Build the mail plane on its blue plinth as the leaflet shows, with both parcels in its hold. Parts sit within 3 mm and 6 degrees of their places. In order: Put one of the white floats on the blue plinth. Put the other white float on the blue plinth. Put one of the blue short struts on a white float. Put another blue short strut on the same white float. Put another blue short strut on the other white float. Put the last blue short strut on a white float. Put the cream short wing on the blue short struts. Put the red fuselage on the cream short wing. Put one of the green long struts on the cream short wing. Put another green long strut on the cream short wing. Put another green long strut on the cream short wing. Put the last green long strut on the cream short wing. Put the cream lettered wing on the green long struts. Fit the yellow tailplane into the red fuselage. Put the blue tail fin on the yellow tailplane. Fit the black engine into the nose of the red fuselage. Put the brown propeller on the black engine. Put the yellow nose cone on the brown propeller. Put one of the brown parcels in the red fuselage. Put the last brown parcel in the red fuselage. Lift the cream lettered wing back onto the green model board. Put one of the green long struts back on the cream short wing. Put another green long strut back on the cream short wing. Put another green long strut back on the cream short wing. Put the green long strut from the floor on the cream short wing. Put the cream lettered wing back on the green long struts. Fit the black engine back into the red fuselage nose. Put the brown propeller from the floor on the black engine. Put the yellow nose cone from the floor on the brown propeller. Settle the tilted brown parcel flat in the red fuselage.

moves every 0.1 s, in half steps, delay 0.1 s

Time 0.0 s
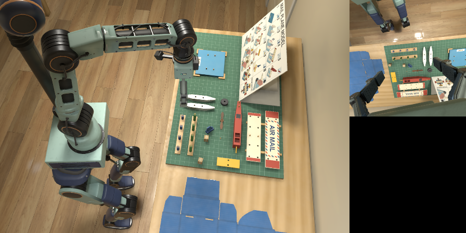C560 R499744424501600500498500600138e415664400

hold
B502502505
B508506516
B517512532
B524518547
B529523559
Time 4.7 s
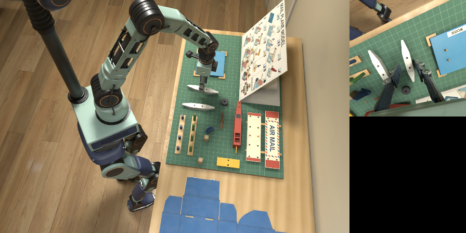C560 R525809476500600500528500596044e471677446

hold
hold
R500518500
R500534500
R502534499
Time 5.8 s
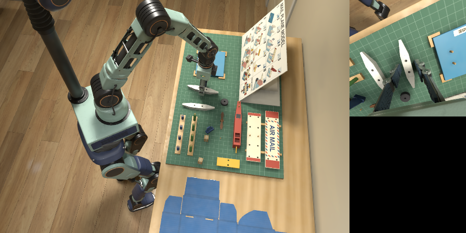C560 R526816476501600500528500596044e476680447

R500500500500500500500
hold
hold
hold
R498498501500500500493
R499484503500500500504
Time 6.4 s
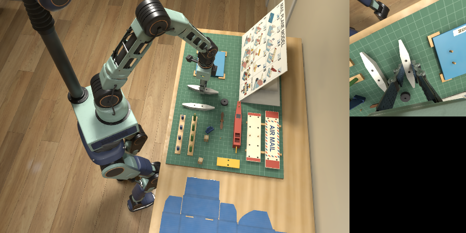C560 R526816476501600500528499596023e475679447

R500468507
R506458529500498500500e486490497
R512456558500494500500
R519462585498494501500
R521474600500492500500
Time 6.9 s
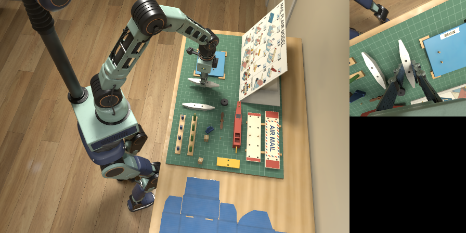C560 R527807483501600500527499596023e472678448

R525484607500490500500
R528490607500492500500
R529498606502492499500
R528504604502492499500
R528512593502492499500
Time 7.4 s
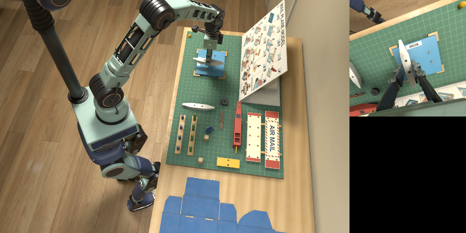C560 R534803511500600499519501598023e479687461

R526518573502494499500
R517524543
R507526519
R503518505
hold
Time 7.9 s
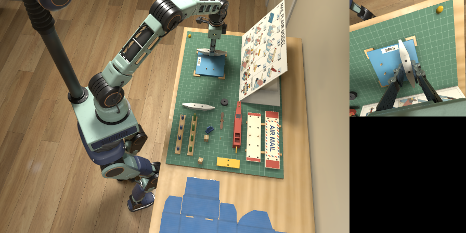C560 R539808528500600500515500599023e485699472

hold
hold
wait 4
R502504499
R502508499
R500510500
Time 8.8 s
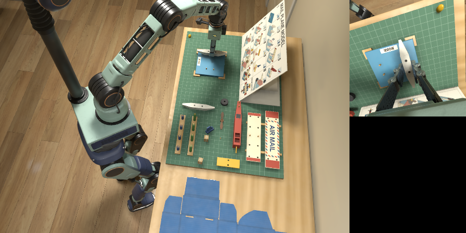C560 R539809528501600500515500599023e485699472

R500510500
R500508500
R500508500
R500508500
hold
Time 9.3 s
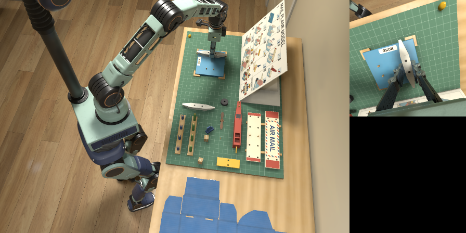C560 R539812528501600500515500599023e486700472

hold
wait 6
R499500498500500500513
hold
hold
hold
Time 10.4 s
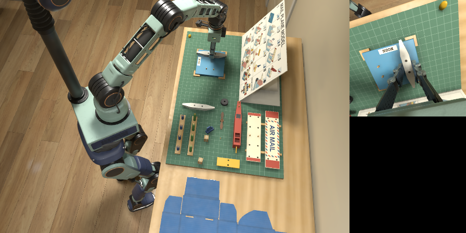C560 R539812528501600500515500599030e486700472

R500494500
R500480500
R499470494
R493470474
R486476450500500500508
